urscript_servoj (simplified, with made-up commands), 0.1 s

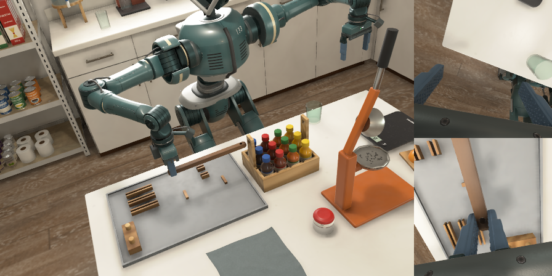R joints 113 79 -113 105 -86 89 -56, 401 -421 921, -1 0 -100, 99 -16 -1, 15. L joints 6 96 9 111 101 -101 22, 345 443 999, 0 0 -100, 0 -100 0, 110. Torso joints 334. Base. Camera 1293 -668 1720, -73 32 -61, 50 85 -15
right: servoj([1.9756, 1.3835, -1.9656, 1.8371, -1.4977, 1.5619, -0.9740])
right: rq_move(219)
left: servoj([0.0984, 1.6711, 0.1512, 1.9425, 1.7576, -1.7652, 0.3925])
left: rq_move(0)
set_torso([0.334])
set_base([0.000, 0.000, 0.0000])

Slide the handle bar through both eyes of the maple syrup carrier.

right: servoj([1.9739, 1.3716, -1.9619, 1.8353, -1.4917, 1.5611, -0.9650])
right: rq_move(255)
set_base([0.000, 0.000, -0.0001])
